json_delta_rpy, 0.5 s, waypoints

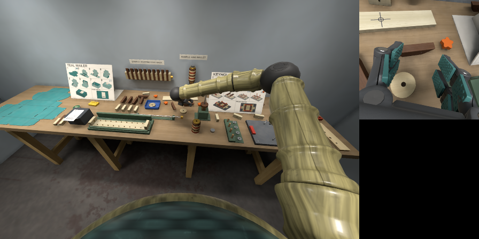R 922 -56 83, 63 -32 -71, -45 -89 0, 64. Base. Camera 132 -1 656, 72 0 -69, 0 -100 0

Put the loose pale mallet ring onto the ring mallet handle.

{"arm": {"position": {"x": -10.2, "y": 13.9, "z": -9.0}, "rotation": {"roll": 0.0, "pitch": 0.1, "yaw": -31.3}}}
